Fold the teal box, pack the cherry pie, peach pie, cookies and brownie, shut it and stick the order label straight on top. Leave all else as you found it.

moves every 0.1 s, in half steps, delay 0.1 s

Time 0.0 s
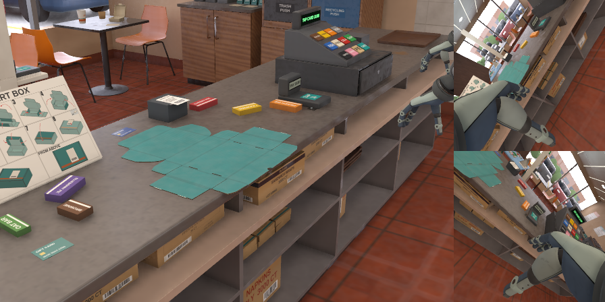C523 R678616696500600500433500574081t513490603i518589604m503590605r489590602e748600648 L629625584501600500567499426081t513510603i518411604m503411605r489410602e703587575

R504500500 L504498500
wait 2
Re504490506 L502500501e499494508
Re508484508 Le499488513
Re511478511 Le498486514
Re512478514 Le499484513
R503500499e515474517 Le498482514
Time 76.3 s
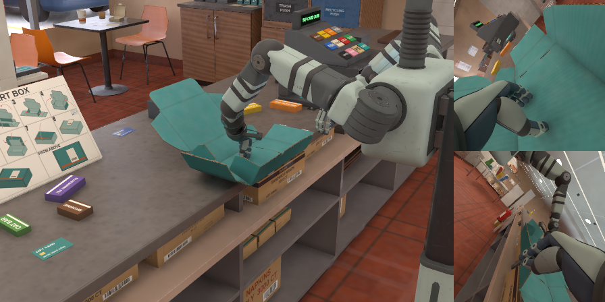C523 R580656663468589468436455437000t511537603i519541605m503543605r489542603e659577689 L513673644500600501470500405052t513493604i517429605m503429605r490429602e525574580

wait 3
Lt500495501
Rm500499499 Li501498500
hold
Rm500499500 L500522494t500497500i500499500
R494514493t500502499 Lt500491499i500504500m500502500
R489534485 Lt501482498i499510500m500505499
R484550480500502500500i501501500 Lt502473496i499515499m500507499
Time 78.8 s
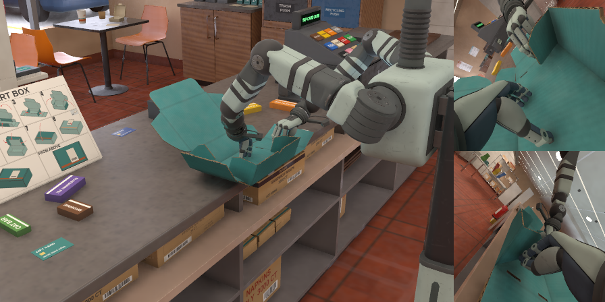C523 R542667654467588467437453438000t510536603i519539604m503543606r489542602e623590693 L513674645500600502470502405072t512509603i518422605m504425604r490429602e525575580

R505508448 Lt501484502i499510500m500503501
R505504474 L500522489t501481502i499511500m500504502
L501524492t501481501i500508500m499506501
Rt500502499 Lt501481500i500507500m499508501
Lt501481500m499509501
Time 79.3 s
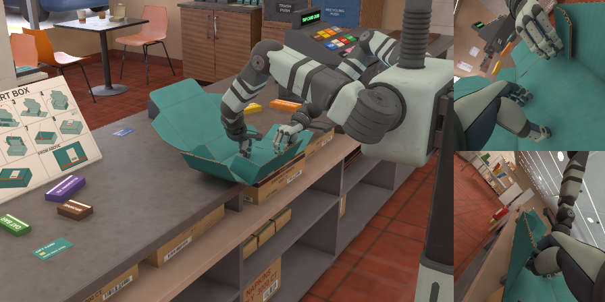C523 R542668646467588467437453438000t510537603i519539605m503543606r489542602e620590692 L513673644500600502470501405061t512500604i517431605m504423605r490429602e525575580

L501524492t502481499i500504500m499510500
L499524491t502482499i500502500m500510500
L499522491t502483499m500511500
R498502499 Lt502485499i500499500m500510500
R496502498
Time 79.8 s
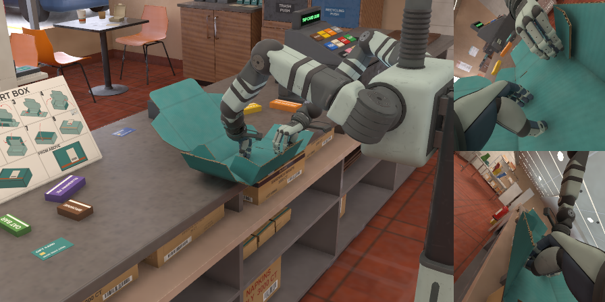C523 R542668646467588467437453438000t510537603i519540605m503543606r489542602e620590692 L513673644500600501470501405047t512490604i518433605m503429605r490429602e525574580

R494502498 Li500499500m500508500
Lt502490500i500498501
hold
Lt501492500i500497500
Lt501494500i500497500m501502500
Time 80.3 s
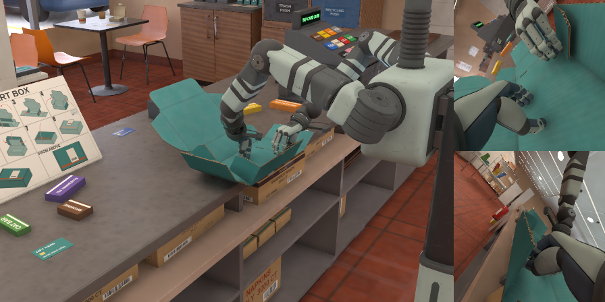C523 R542669646467588467437453438000t510536603i519539605m503543606r489542602e620590692 L512673644500600501470501405041t513487604i518431606m503435605r490429602e525574580

R501500509 Lt501496500i500497500m501499500
R503494549 Lt501498501m500497500
R506488587500502500500 Lt501499501m500496500
R517482605500508500500 Lt501500501m500495500
R525476604500514500500 Lt501502501i500497500m500496500
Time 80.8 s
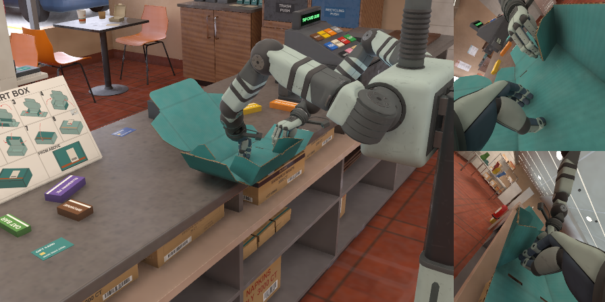C523 R543667658466588468436453439000t510537603i519540605m503543606r489542602e623590692 L512673644500600500470500405041t513486604i518431605m503433605r490429602e525574580

R520470602500520500500m500499499 Lt501502501m500497500
R507468603500526500500 L502522494t501503501i499495500
R496474607499532502500 Lt501504500
R486482605498536504500 Lt501504500
R466492596498536506500 Lt501505500i500498500
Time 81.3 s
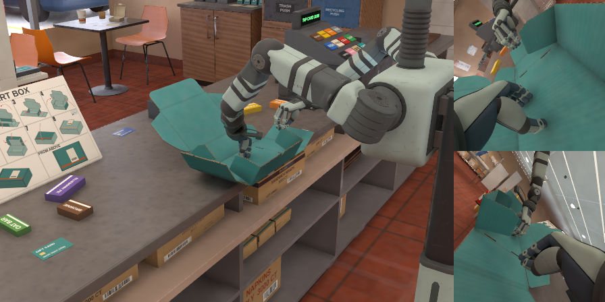C523 R546660686459588476424452455000t510537603i520540605m503543605r489542602e635588694 L513673644499600500470499405047t513488605i517428605m504430605r490429602e526574580

R447500584497534507500i500501500
R432508569498530506500 Lt501506500
R425512555500524504500 Lm500499500
R426516536501518503500 Lt501507500
R435520520502512501500 Li500498500
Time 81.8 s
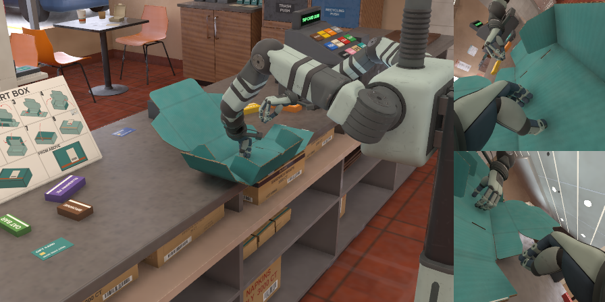C523 R530661706450585486418448477000t510536603i519539605m503543605r489542602e628596694 L513673644500600500470500405047t513489604i517429605m504430605r490429602e525574580

R445524503503508499500 L502520490t501508501m500499501
R454526485502502496500
R468526463502498496500e472518490 L502522490t501509501
R485524448502492494500e484504496 Li500501500
R510518439503488493500e504490502 Lt500509500
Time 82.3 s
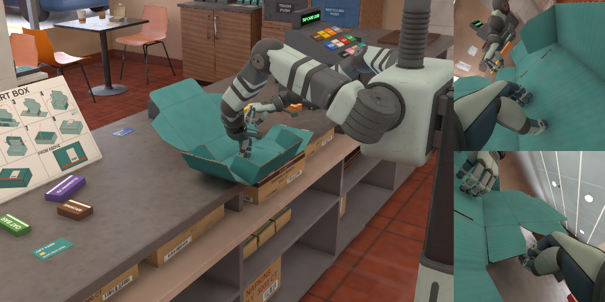C523 R518667703451586488416450479000t510536603i519539604m503543605r489542602e616603691 L513673645499600500470500405049t513490605i517427605m504430605r490429602e526574580

R529506441502484494500e515478506 Li500502500m499497500
R543492451502480496500e524474506 Lt500509499
R543478460501476498500e522474509
R534470456501474498500e518470503 Lt501510499
R523470447501474498500e507474503
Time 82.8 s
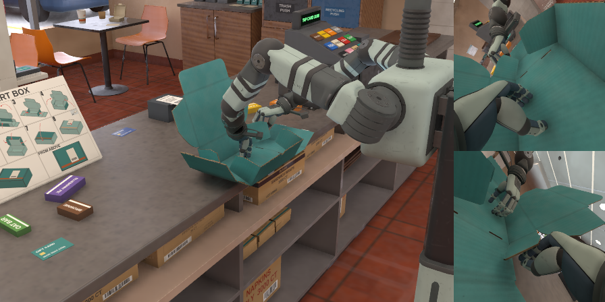C523 R527666691457588481419453464000t510536603i519539604m503543605r489542602e621597692 L513673645499600500470500405049t512491604i517429605m503430605r490429602e526574580

R507476438500476500500 Lt501510500
R493484434500478500500i501503501 Lm500497501
R478492434500478500500
R468502437500480500500 L499524487t501510500i501501500m501498501
R462514441498480499500
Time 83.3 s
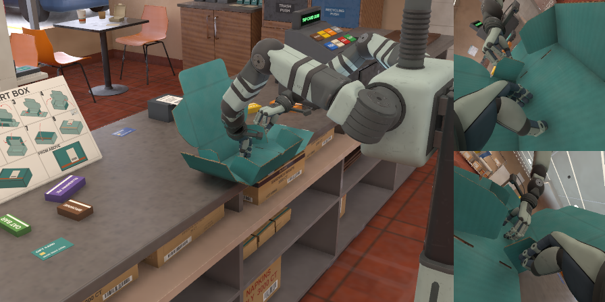C523 R527662675462588473428453448000t510537603i519540605m503543605r489542602e619592692 L513673645499600500470500405050t512491604i517429605m503429605r490429602e526574580

R457522447501480498500
R453532458501486498500i500501500
R454532470
R472522484r500501500
hold
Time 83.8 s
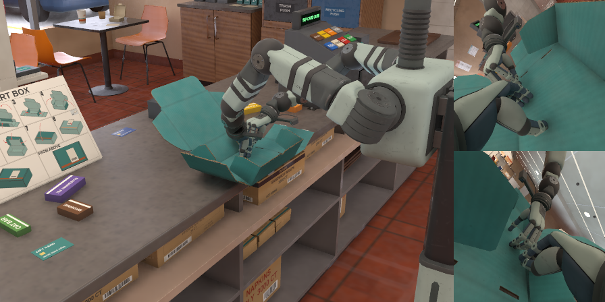C523 R516669664466589468435454440000t510537603i519539605m503543605r489541602e605599686 L513673645499600501470500405050t513491604i518429605m504429605r490429602e526574580

Li499500500
hold
hold
R532482518500504500500
R563466540500510500500
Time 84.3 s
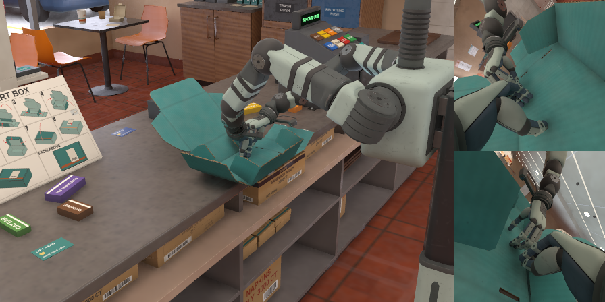C523 R516669664466589468434454440000t510536603i519539605m503543605r489542602e604600686 L513673645499600501470500405050t513491604i517429605m504429605r490429602e526574580

R575470564500522500500t500499500i501504501m500501500r500502500
R564488575500530500500t499496500i501506501m500502500r500503500
R541498574501530498500t499491500i501511501m500506500r500507500e559498519
R521494559502526496500t500494500i501508501m500502500r500503500 Lt500510499m500498500
R516460520506516492500t501494501i500509501m500504500r500505500
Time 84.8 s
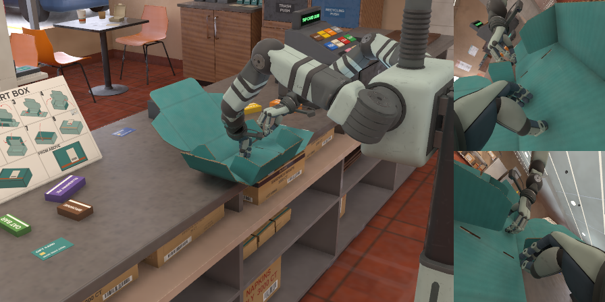C523 R532664682460589477423454456002t509531603i520545606m503546605r489546602e622592693 L513673645499600501470500405049t513491604i517430605m503429605r490429602e526574580

R518422484507508488500i500505500m500503500 Li501500500
R519398465508502486500t501494501i499506500m500507500r500507500 Lt500509500
R517402464504502486500t501492500i499508499m500509500r500509500
R506426474486510487500t501490500i499510499m500511500r500510500 Lt500508501
R494456484468516489500t501489501i499511500m500511501r500511500 Lt500508500
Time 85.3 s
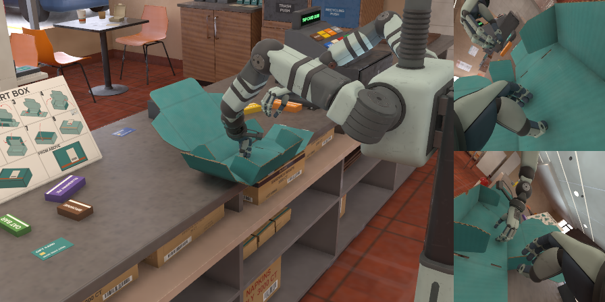C523 R537644679468593483416464460019t511523604i519555606m503555605r489555602e632575691 L513673645499600501470501405050t513491604i518429605m503429605r490429602e525574580

R484480491455522489500t501489501i499511500m500511500r500511500 Li500500501m500499501
R478490495449524492500t501489500i499511500m500511500r500512500 Lt501508500
R477494497447526493500t501491500i499509500m500510500r500510500
R478494495445528492500 Lt501506500m500500501
R480494496445528492500i500503500
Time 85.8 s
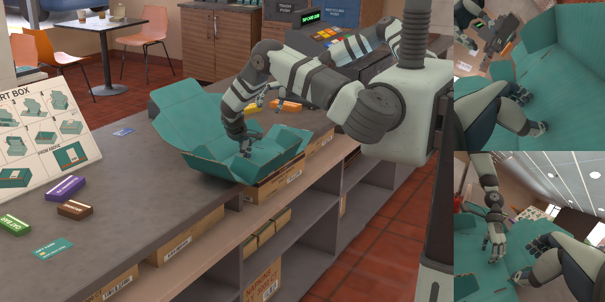C523 R533639676469581451408462495051t512508604i518571605m503571605r489572602e633579692 L513673645500600501470501405051t512492604i518429606m503428605r490429602e525574580

R480494496447528493500
R481496494447528493500
R480496491444526494500 Lt501505500i500499499
R479496493444526494500
R479496493447528493500
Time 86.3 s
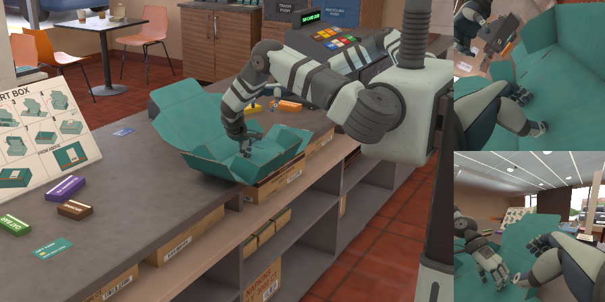C523 R528636674458552426409476534055t512506604i518573605m503573606r489573602e634589694 L513673645500600501470501405051t513492604i518429605m503428606r490429602e525574580

R481494490447528493500 Lt501504500m499501500
R481498490448526493500
R479516498461518494500 Li500501500
R476534505478512495500 Lt501503501
R473548512492506499500
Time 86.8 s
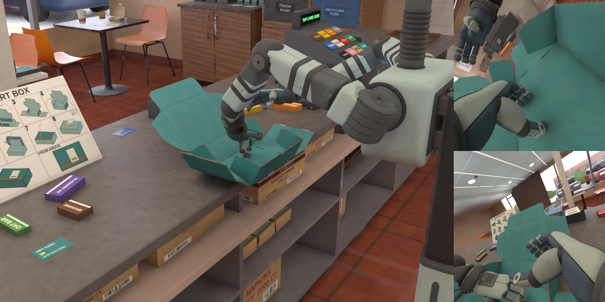C523 R522637674444523420418501557055t512506604i518573605m503573606r489573602e633596695 L513673645499600501470501405052t512493604i518429605m503428605r490429602e525574580

R475552513 Lt502502501i500501501m500501501
R483536508
R493514501 Lm500502501
hold
Li499501500
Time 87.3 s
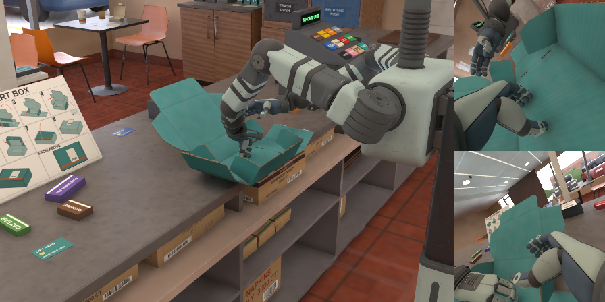C523 R518645676443521421419503559055t512506604i518573605m503573606r489573602e626602694 L513673645500600501470501405051t513492604i518429606m503428605r490429602e525574580

Lt502502501
hold
hold
R497498497
L498522488m500503500
hold
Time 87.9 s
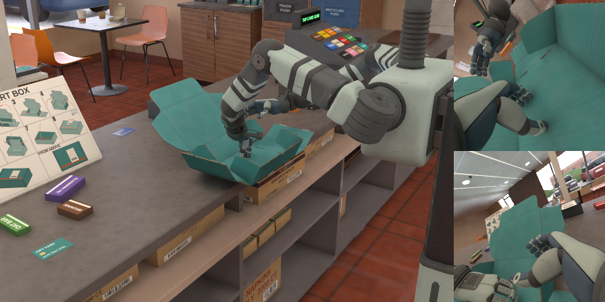C523 R518645676443521421419502559055t512506604i518573605m503573606r489573602e627602694 L513673645499600501470500405050t513492605i517429606m503429606r490429602e526574580

hold
R506508496498498499500e506512500 Li500501499
R514514493497498497500
R521508487494500493500 Lt501502500
R524496480493500491500 Li500499501
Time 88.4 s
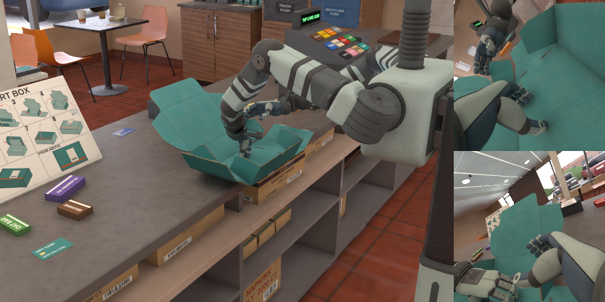C523 R520646675444521420419504558055t512506604i518573605m503573606r490574602e628603694 L513673645499600500470500405049t513492605i517431605m503429605r490429602e526574580

R528492475492500488500 L501522487i500499501m500502500
R527494477491500485500 Lt501502500
R527498477491500485500
R525500478490500487500 Lt501503500
R517500485 Lm500501500
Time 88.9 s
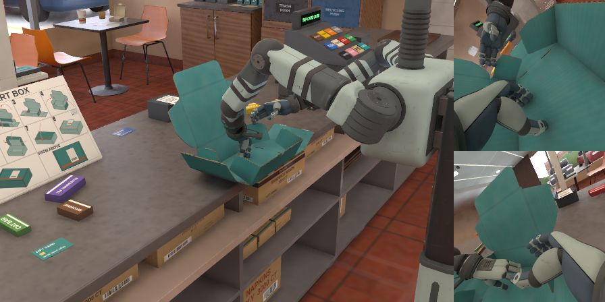C523 R527645670446521419420518558055t512506604i518573605m503573606r490574602e635599695 L513673645499600501470500405049t513491604i517429606m503430605r490429602e526574580

R506500492497498497500r499499500
Lt501504500
Rr499498501 L500524489i501500500
Lm501500500
L499482493t501506500i501498499m500498500r500498500
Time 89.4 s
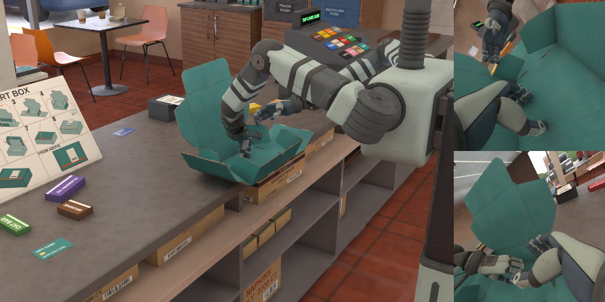C523 R529645669447520418420521557055t512506604i518573605m503573606r489573602e637598695 L513673645500600501470501405049t513492604i518430605m503430605r490429602e525574580

Rr500499500 L498450484i501497499m500497500
L504422480500494500500t499503500i500497500m500496500r500497500
L521416470500480500500i499497500m500496500r500497500
Rr499502499 L537418468500464500500m500496500r500497500
L548428464500452500500t500501500i500498500m500497500r500496500
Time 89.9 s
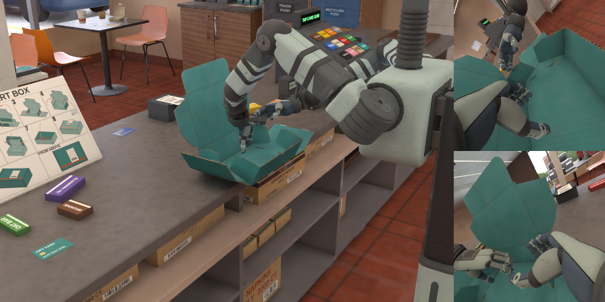C523 R529645669447520418420521557055t512506604i518573605m503573606r490572603e637598695 L514658640500600499480500402059t513497604i518426605m504426605r490426602e530561575

L553442466500444500500t500502500i500497500m500497500
L556452470500442500500
L560468477500444500500t500502500m500498500r500498500
L566488489500444500500e575470512
L569502497498444499500e563486520
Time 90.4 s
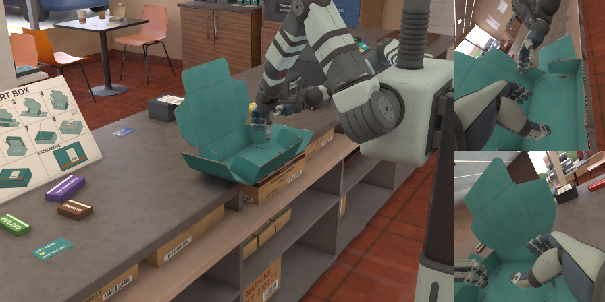C523 R529645669447520418420521556055t512506604i518573605m503573606r490573602e637598695 L529646633500600499529499404064t513499604i518423605m504422605r490422602e550541570

Rr499500501 L570506499501442498500e556496526
L555504497500454500500e525504519
L529500497500476500500e469512502
Le429520489
L495500496e417528486
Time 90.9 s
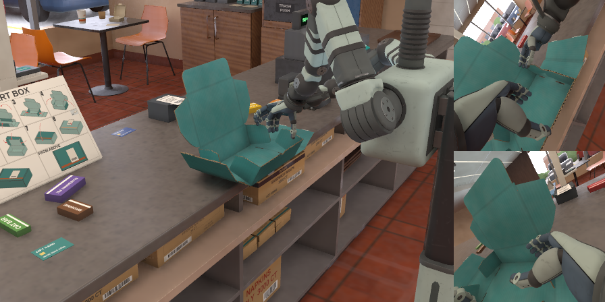C523 R529645669447520418420521557055t512506604i518573605m503573606r489574603e637598695 L542646634500600499561499421065t513499604i518423605m504422605r490421602e558540574

Le420534488
Le424540490
L512504497502492501500t500497500i500502500m500503500r500503500e454538507
Rr500501499 L532516496500476500500t500493501i500505501m500502500e509526541
L540540497500472500500t500498500i500503500m500501500r500501500
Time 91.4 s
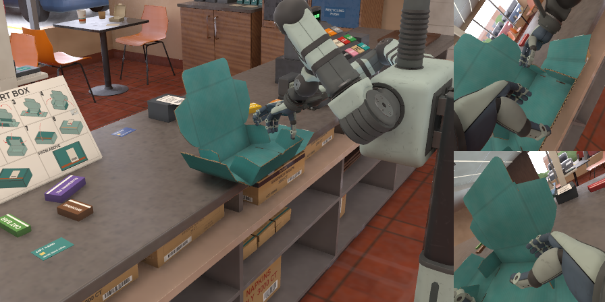C523 R529645669447520418420521557055t512506604i518573605m503573606r489573603e637598695 L543647633501600500564499423062t513498604i518423605m504423605r490423602e539548571

L527566498499482502500t500497500i500505500m500503500r500502500
L505574498t500495500i500506500m500506500r500506500
L494554500t500491500m500510500r500509500
L489532500t500489500i500507500m500511500r500511500
L491522501t500490500i500508500m500511500r500511500
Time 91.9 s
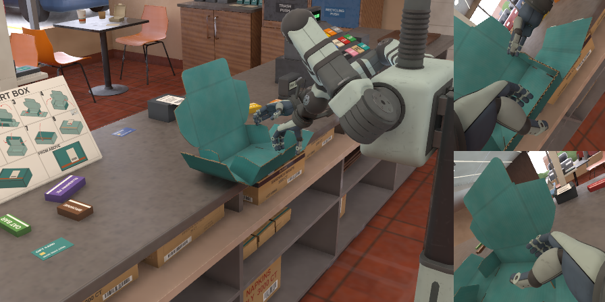C523 R529645669447520418420521557055t512506604i518573605m503573606r490573602e637598695 L547661634500600499572499431046t513490605i518431605m504431605r490430602e545557585

L492522503t500495500i500505500m500505500r500505500
Rr499500501 L492524503t500497500i500505500m500505500r500505500
L494518504t500496500i500505500m500505500r500505500
L496508500i500505500r500505500
Rr498500500 Lt500495500i500505500m500505500r500505500
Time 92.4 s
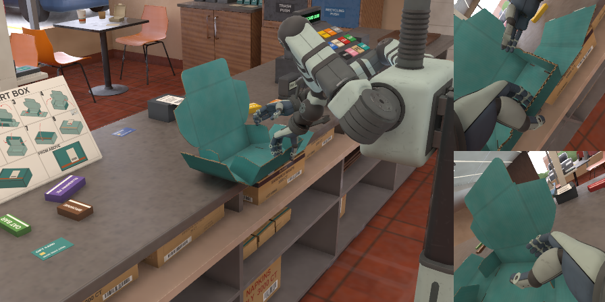C523 R529645669447520418420521557055t512506604i518573605m503573606r490574602e637598695 L545667635500600499572499431028t513481605i517440605m504442605r490441602e543562588

Lt500495500i500505500m500505500r500505500
Lt500495500i500505500m500505500r500505500
Rr499500500 Lt500495500i500505500m500505500r500505500
L501500498t500495500i500505500m500505500r500505500
Li500506500m500505500r500505500
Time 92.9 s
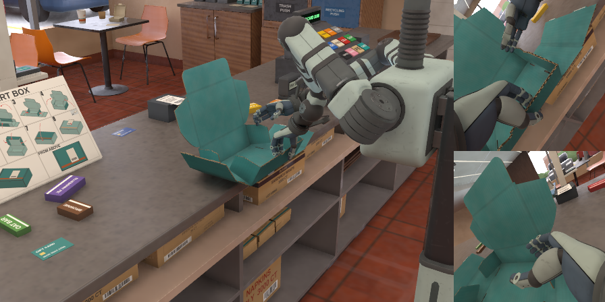C523 R529645669447520418420521557055t512506604i518573605m503573606r489574602e637598695 L544667635500600499572499431014t513475605i517448605m504449605r490448602e543562588

Lt499500500i500506500m500505500r500506500
Li500506500m500505500r500506500
Li500501500m500505500r500506500
Lt500493498i500504498m500501499r500505500
Lt502484495i500508497m500502498
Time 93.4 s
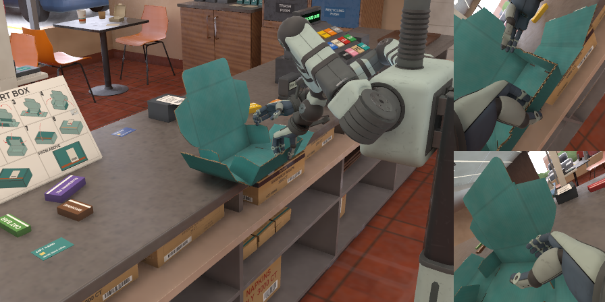C523 R529645669447520418420521557055t512506604i518573605m503573606r489573602e637598695 L544667635500600499572499431008t512474605i518453606m504455606r490456603e543562588

Lt503478492i499512495m500504497
Rr500500499 Lt502482493i499513495m500506497r501505498
Li499514494m500507497r501506497
hold
Rr499501500
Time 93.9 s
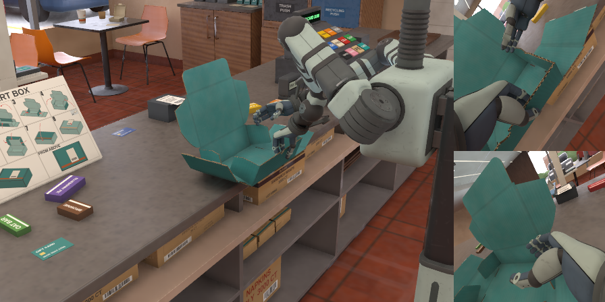C523 R529645669447520418420521557055t512506604i518573605m503573606r490572602e637598695 L544667635500600499572500431000t514467603i519454605m503456605r490459602e543562588

Lm501504497r501504498
Rr499502501
L498500499496500494500
L494498504490500487500
L491498507485500483500
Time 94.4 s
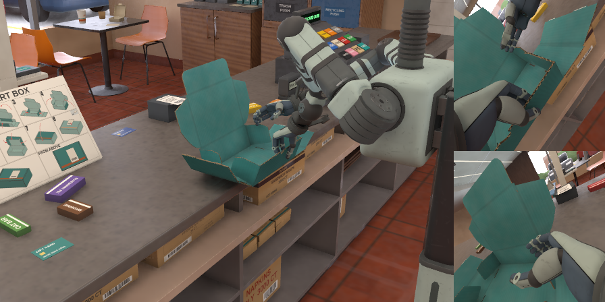C523 R529645669447520418420521557055t512506604i518573605m503573606r490574602e637598695 L544667635502600497572496431000t514467603i520455605m504456604r490460602e543562587

L489498506484500482500
L489498506484500482500
Rr499500500 L489498506485500485500t500483493i497513494m500503499
L492496503489500489500
hold
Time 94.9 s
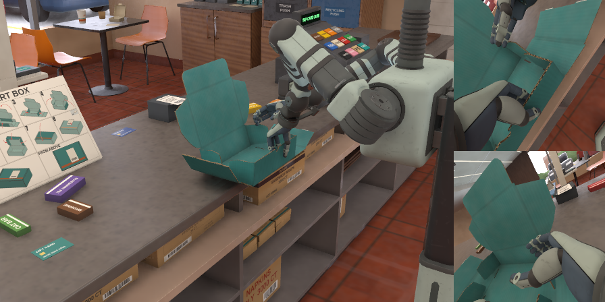C523 R529645669447520418420521557055t512506604i518573605m503573606r490574602e637598695 L542666637517597483570476433000t514468604i520456605m504457603r490460602e537563584

Rr499499500
hold
hold
Li496513494m500502500
Rr499500499 L499500497
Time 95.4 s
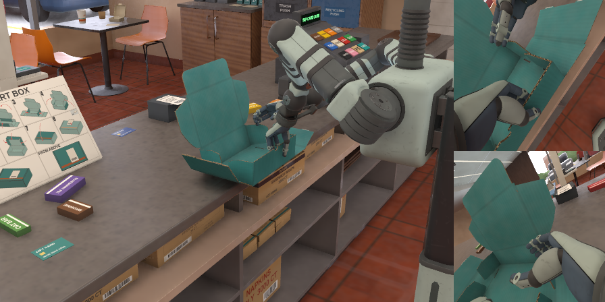C523 R529645669447520418420521557055t512506604i518573605m503573606r489573602e637598695 L542666637518597482570475433000t514468604i520456605m504457604r490460602e537563583

L498500495
hold
hold
hold
R505504493507502509500r500501501
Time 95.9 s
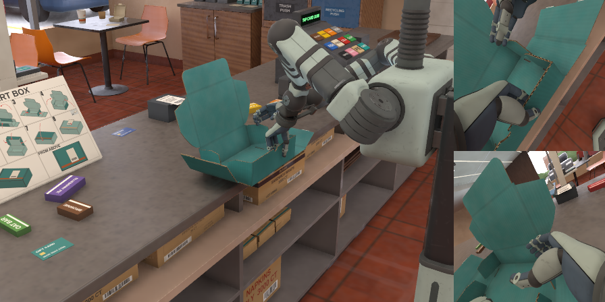C523 R529645669447520418420521557055t512506604i518573605m503573606r489573601e637598695 L541666637518597482570475433000t514468604i517456605m504457604r490460602e536563583

R509508489514502519500
R513512486517500522500
R515512485518500523500
R519510482517500522500
R520510478515500521500
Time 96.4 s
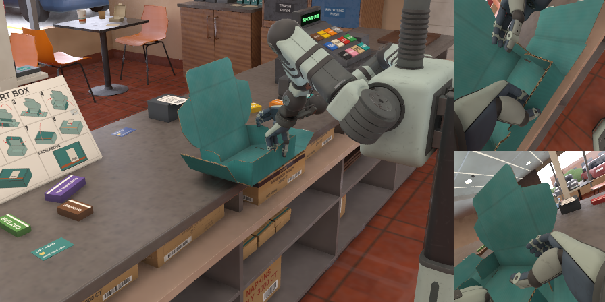C523 R531648666443521421419500558055t512506604i518573605m503573606r490574602e638602695 L541666637518597482570475433000t514468604i517456605m504457604r490460602e536563583

R520508478515500521500r499499500
R517510479517500522500
R513510486516500524500
R506510492515500521500r499499500
R502506496509500515500 Lt499483493i499512495
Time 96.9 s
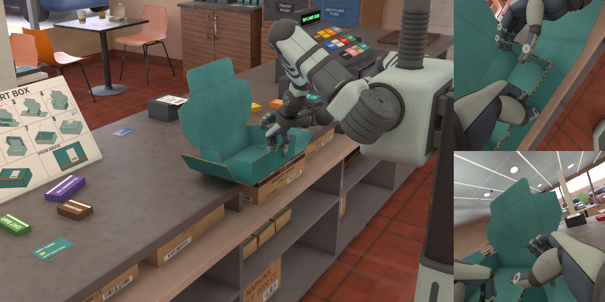C523 R535651663439520424421475557055t512506604i518573605m503573606r489574602e638609694 L541666637518597482570475433000t514468604i517456605m504457604r490460602e536563583

R502500496504500506500
hold
Rr500499500
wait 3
R502498496
hold
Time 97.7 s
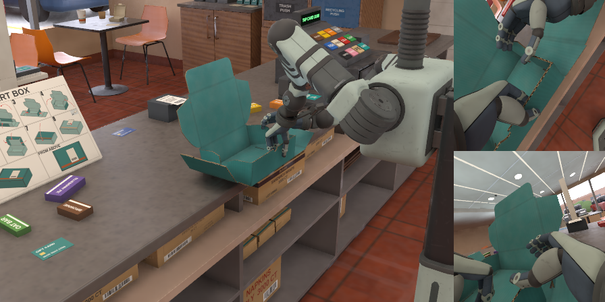C523 R535651663438520424423470556055t512506604i518573605m503573606r489573602e637611694 L541666637518597482570475433000t513468604i516456605m504457604r490460602e536563583

hold
hold
L502498496502500501500t500491497i501506498m500501499r500502499
L502496494503500503500t500499500i500501500m500501500r500501500
Rr501500500 L502496494503500503500t500501500i500499500m500499500r500499500
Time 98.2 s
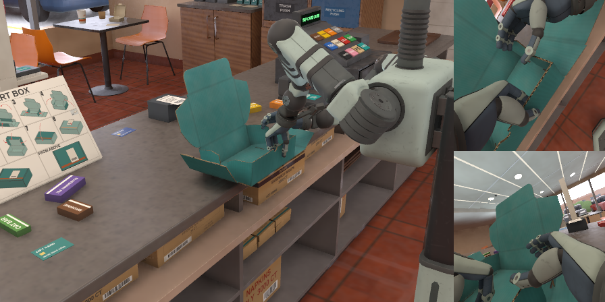C523 R536651662438520424423470556055t512506604i518573605m503573606r489573602e637611694 L541666637517597483570475433000t513468604i516456605m504457604r490460602e536563583

L504496495503500503500t500499500i499500500m500500501r501500500
L504496495503500503500t500499500m500499500r500499500
L504496495505500504500
L505494493505500504500t500502499i500497499m500497499r500496500
Rr499500500 L505488493505500504500t500500499i500499499m500499500r500499500
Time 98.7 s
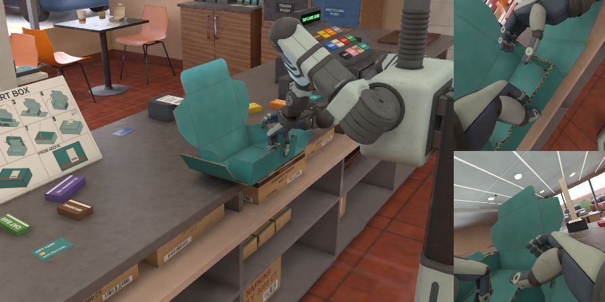C523 R536651662438520424423470556055t513506604i518573605m503573606r490573602e637611694 L542666636514598486571480432002t513470605i515454606m504456605r490459602e537562583

L506472492506500507500t499504499i500496499m500496500r500496500
L508454491509500510500t500502500r500498500
L511432489512500512500t500505500i501494500m500493500r500492500e518458477
L513420486514502513500t500503501i501497501m500496501r500492500e517450466
L502424468514510513500t500506501i502494501m500493501r500491500e504448445
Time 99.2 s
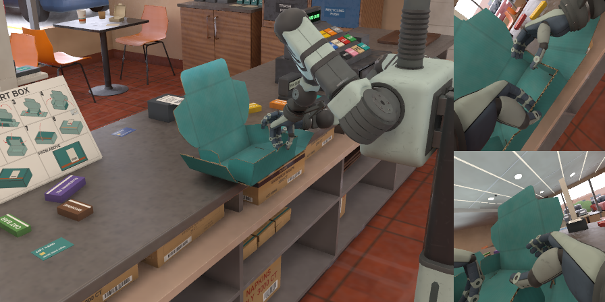C523 R536651663438520424423470556055t513506604i518573605m503573606r490573602e637611694 L544656635507600493572490431010t513473604i516450605m504451605r490454602e541554580

L487438449514522513500t500503500i501497500m500497500
L462460441514536508500t500506500i501495500m500494500r500493500
L438480441513546505500t500501500i500499500m500499500r500498500
L417494439511550505500t500503500i500497500m500497500r500496500e391540341
L407496432510552507500t500499500i501500500m499500500r499500500e412554322
